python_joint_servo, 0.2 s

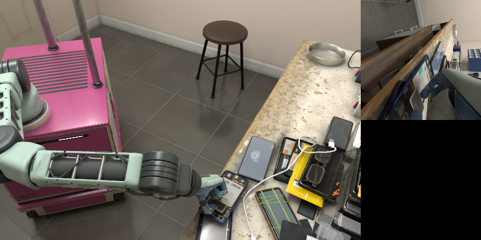R joints -7 81 94 60 -63 55 -85, 919 526 27, 48 36 -80, -68 73 -8, 12, tips 14 22 90, 14 57 91, 5 37 57, -8 35 50, -18 34 46. Camera 1274 347 698, -70 17 -69, 23 97 0
arm.servo_j([-0.116, 1.419, 1.644, 1.053, -1.104, 0.969, -1.476])
arm.gripper.move(0.012)
arm.move_thumb(0.014, 0.022, 0.090)
arm.move_index(0.014, 0.057, 0.091)
arm.move_middle(0.005, 0.037, 0.057)
arm.move_ring(-0.008, 0.035, 0.050)
arm.move_little(-0.018, 0.034, 0.046)

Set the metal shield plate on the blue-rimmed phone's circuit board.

arm.servo_j([-0.118, 1.419, 1.639, 1.053, -1.106, 0.968, -1.475])
arm.gripper.move(0.009)
arm.move_thumb(0.014, 0.024, 0.089)
arm.move_index(0.015, 0.054, 0.090)
arm.move_middle(0.005, 0.037, 0.056)
